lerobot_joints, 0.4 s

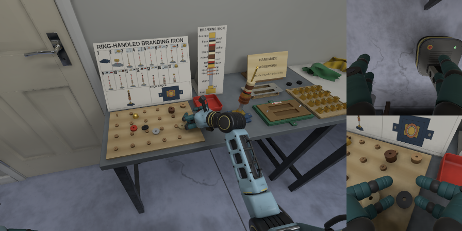R joints 9 7 1 107 31 -62 65, 596 -188 812, 76 37 -53, 43 -90 0, 31, tips 19 -24 109, 19 24 109, -19 24 109, -19 -24 109. L joints 85 114 -105 143 -105 76 -59, 251 370 788, 0 0 -100, 0 -100 0, 112, tips 19 66 131, 19 -66 131, -19 -66 131, -19 66 131. Torso joints 599. Base. Head -12 45. Camera 131 -16 1302, 69 -15 -71, -21 -98 0
{"right_j1.pos": 8.9, "right_j2.pos": 7.2, "right_j3.pos": 1.2, "right_j4.pos": 106.6, "right_j5.pos": 31.4, "right_j6.pos": -62.1, "right_j7.pos": 64.6, "right_grip.pos": 28, "right_thumb_x.pos": 18.6, "right_thumb_y.pos": -23.6, "right_thumb_z.pos": 108.7, "right_index_x.pos": 18.6, "right_index_y.pos": 23.9, "right_index_z.pos": 108.6, "right_middle_x.pos": -18.6, "right_middle_y.pos": 24.0, "right_middle_z.pos": 108.9, "right_ring_x.pos": -18.6, "right_ring_y.pos": -23.8, "right_ring_z.pos": 108.9, "left_j1.pos": 84.7, "left_j2.pos": 113.8, "left_j3.pos": -105.2, "left_j4.pos": 143.4, "left_j5.pos": -105.1, "left_j6.pos": 76.4, "left_j7.pos": -58.9, "left_grip.pos": 100, "left_thumb_x.pos": 18.6, "left_thumb_y.pos": 66.1, "left_thumb_z.pos": 131.0, "left_index_x.pos": 18.6, "left_index_y.pos": -66.1, "left_index_z.pos": 131.0, "left_middle_x.pos": -18.6, "left_middle_y.pos": -66.1, "left_middle_z.pos": 131.0, "left_ring_x.pos": -18.6, "left_ring_y.pos": 66.1, "left_ring_z.pos": 131.0, "t1.pos": 599.3, "forward.pos": 0.0, "left.pos": 0.0, "turn_left.pos": 0.0, "pan.pos": -11.9, "tilt.pos": 44.9}

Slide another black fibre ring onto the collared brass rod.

{"right_j1.pos": 8.6, "right_j2.pos": 7.1, "right_j3.pos": 1.1, "right_j4.pos": 106.3, "right_j5.pos": 31.4, "right_j6.pos": -61.4, "right_j7.pos": 64.3, "right_grip.pos": 22, "right_thumb_x.pos": 18.6, "right_thumb_y.pos": -18.6, "right_thumb_z.pos": 108.7, "right_index_x.pos": 18.6, "right_index_y.pos": 18.9, "right_index_z.pos": 108.6, "right_middle_x.pos": -18.6, "right_middle_y.pos": 19.0, "right_middle_z.pos": 108.9, "right_ring_x.pos": -18.6, "right_ring_y.pos": -18.8, "right_ring_z.pos": 108.9, "left_j1.pos": 84.7, "left_j2.pos": 113.8, "left_j3.pos": -105.2, "left_j4.pos": 143.4, "left_j5.pos": -105.1, "left_j6.pos": 76.4, "left_j7.pos": -58.9, "left_grip.pos": 100, "left_thumb_x.pos": 18.6, "left_thumb_y.pos": 66.1, "left_thumb_z.pos": 131.0, "left_index_x.pos": 18.6, "left_index_y.pos": -66.1, "left_index_z.pos": 131.0, "left_middle_x.pos": -18.6, "left_middle_y.pos": -66.1, "left_middle_z.pos": 131.0, "left_ring_x.pos": -18.6, "left_ring_y.pos": 66.1, "left_ring_z.pos": 131.0, "t1.pos": 599.3, "forward.pos": 0.0, "left.pos": 0.0, "turn_left.pos": 0.0, "pan.pos": -11.9, "tilt.pos": 44.9}
